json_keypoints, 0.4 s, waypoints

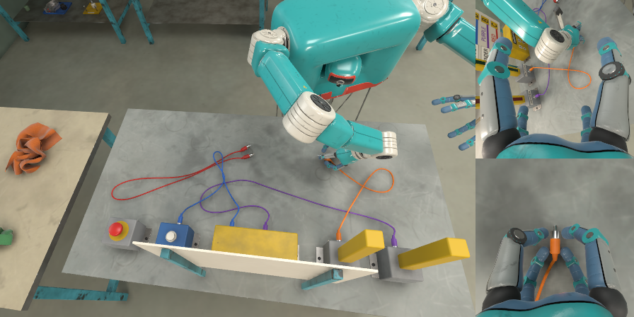R 322 -132 19, -43 -43 -79, -11 90 -43, 28, tips 0 -20 123, 21 0 123, 0 21 123, -20 0 123. L 438 96 270, -14 -79 -59, -98 20 -3, 126, tips 0 73 123, 73 0 123, 0 -73 123, -73 0 123. Base. Camera 694 -505 860, -48 7 -87, 27 96 -7
{"right": {"points": [373.0, -79.8, 114.7, 324.4, -153.1, 29.6, 319.1, -110.4, 9.2], "thumb": [0.0, -20.5, 123.3], "index": [21.5, 0.0, 123.2], "middle": [0.0, 20.6, 122.6], "ring": [-20.1, 0.0, 122.8]}, "left": {"points": [455.6, 191.1, 341.3, 366.9, 110.9, 267.7, 509.9, 81.4, 272.5], "thumb": [0.0, 72.7, 123.1], "index": [72.8, 0.0, 123.1], "middle": [0.0, -72.8, 123.1], "ring": [-72.8, 0.0, 123.1]}, "base": [0.0, 0.0, 0.000]}

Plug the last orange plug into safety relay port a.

{"right": {"points": [372.6, -79.4, 111.4, 324.1, -152.5, 26.4, 319.1, -111.6, 6.4], "thumb": [0.0, -18.0, 123.1], "index": [18.4, 0.0, 123.4], "middle": [0.0, 20.0, 123.4], "ring": [-19.6, 0.0, 123.6]}, "left": {"points": [455.6, 190.9, 340.8, 366.9, 110.7, 267.1, 509.9, 81.2, 271.9]}, "base": [-0.1, 0.0, 0.000]}
